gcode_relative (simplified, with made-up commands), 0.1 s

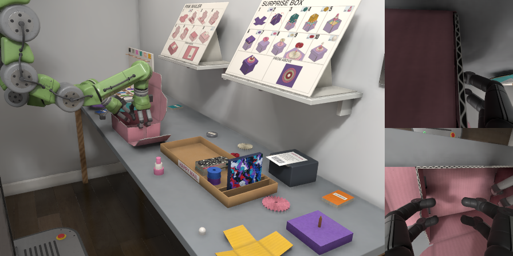R 510 -93 67, 4 27 -96, 1 96 27, 43, tips 19 -29 130, 18 29 131, -18 29 130, -18 -27 131. L 534 87 39, 75 0 -66, 1 100 1, 6, tips 18 11 126, 18 -11 124, -18 -11 128, -18 11 126. Base. Camera -4 -1423 533, 48 81 -33, 86 -50 1

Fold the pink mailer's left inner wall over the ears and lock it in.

T1 G91 G1 X0.0 Y0.0 Z0.0 A0.0 B0.0 C0.0 S45.9
T2 G91 G1 X-0.5 Y0.4 Z-4.6 A0.7 B0.2 C0.0 S0.0
T2 M100 (thumb) 0.9 1.0 0.0
